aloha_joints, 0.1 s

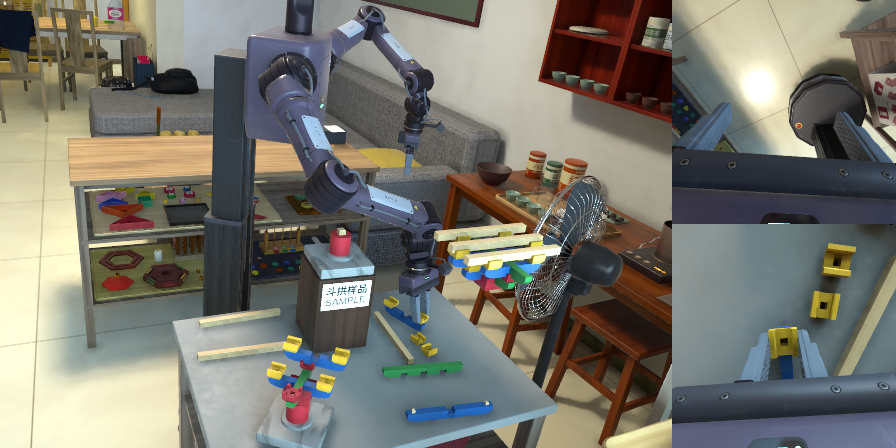R joints 43 46 -72 85 -59 -42 -31, 479 -267 43, 20 -15 -97, -59 -81 1, 27. L joints -46 120 25 118 -59 7 138, 398 332 247, 0 0 -100, 0 -100 0, 110. Torso joints 858. Base. Camera 357 -1580 854, -8 91 -41, 99 14 10
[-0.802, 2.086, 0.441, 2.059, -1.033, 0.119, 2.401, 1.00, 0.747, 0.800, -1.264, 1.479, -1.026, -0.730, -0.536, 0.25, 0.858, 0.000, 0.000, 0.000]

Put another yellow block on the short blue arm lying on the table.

[-0.803, 2.087, 0.441, 2.058, -1.033, 0.119, 2.401, 1.00, 0.746, 0.799, -1.265, 1.478, -1.025, -0.731, -0.536, 0.35, 0.858, 0.000, 0.000, 0.000]
